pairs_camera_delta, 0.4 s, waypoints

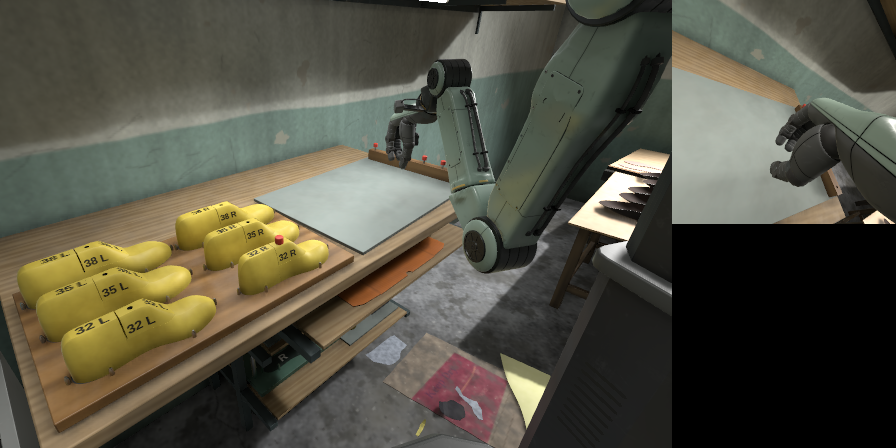R 167 -174 947, -5 81 58, -26 -57 78, 28, tips 20 32 149, 31 79 150, 8 80 150, -13 49 80. Base. Camera 444, 2 -88 -48

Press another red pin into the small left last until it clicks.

position x=+101 y=-51 z=+96 rotation rx=+0.9 ry=+8.8 rz=+5.1 grip=-1 index index_x=+0 index_y=+0 index_z=+0 middle middle_x=+0 middle_y=+0 middle_z=+0 ring ring_x=+0 ring_y=+0 ring_z=+0 | base forward=+0 left=+0 turn_left=+0.0
